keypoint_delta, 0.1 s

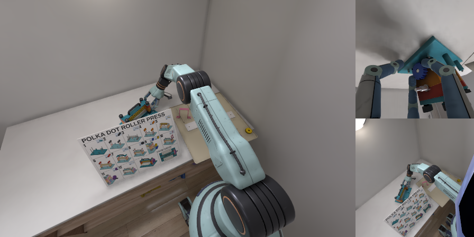R -185 690 606, -52 82 -24, -37 -47 -80, 43, tips 0 -35 147, 26 10 150, -24 7 150. Base. Head -26 54. Camera 732, 0 81 58, 100 0 0

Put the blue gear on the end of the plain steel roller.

R501500502505506510495494490t500493500i507506499m492506499 B500500500
